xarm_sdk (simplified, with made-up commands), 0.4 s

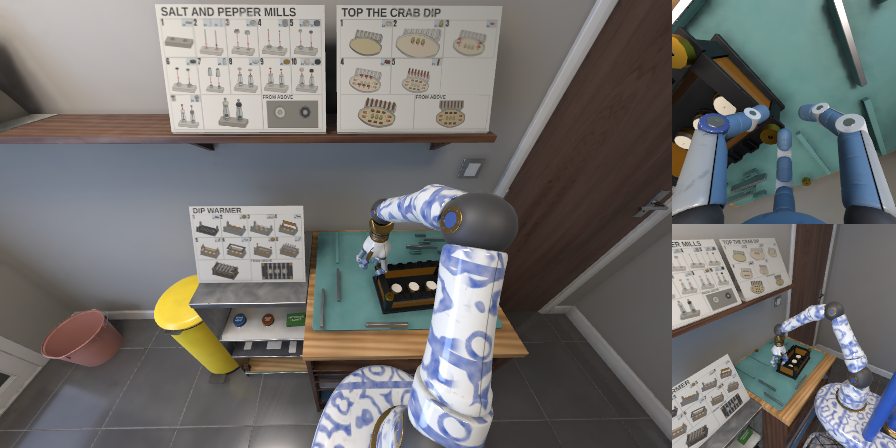R 536 9 111, 1 1 -100, 90 44 1, 31, tips 0 -28 146, 24 14 146, -12 8 143. Base. Camera 22 154 753, 76 -1 -65, -2 -100 0
arm.set_servo_cartesian([535.8, 8.7, 111.1, 179.4, -0.3, 116.2])
arm.set_gripper_position(184)
arm.move_thumb(0.0, -27.8, 146.5)
arm.move_index(24.2, 13.6, 146.5)
arm.move_middle(-12.4, 7.8, 142.8)
base.move(0.0, 0.0, 0.0)

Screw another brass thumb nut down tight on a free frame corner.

arm.set_servo_cartesian([546.5, -13.4, 106.8, 179.7, -0.3, 115.5])
arm.set_gripper_position(323)
arm.move_thumb(0.0, -27.8, 146.4)
arm.move_index(24.3, 13.6, 146.4)
arm.move_middle(-38.3, 11.4, 148.3)
base.move(0.3, -0.8, -0.2)
